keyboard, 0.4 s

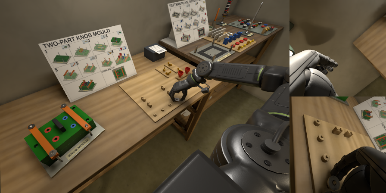R 167 511 480, 0 100 0, -99 0 12, 27, tips 13 16 105, 20 55 106, 5 56 106, -8 34 55, -18 32 50. L -532 191 40, 0 100 0, 62 0 -78, 81, tips 13 10 103, 18 -89 104, 3 -90 105, -11 -90 102, -24 -88 86. Base. Head -38 46. Camera 536, 0 72 70, 100 0 0

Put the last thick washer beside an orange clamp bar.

R> x24 thumb 0 6 0 index 0 -6 0 middle 0 -6 0
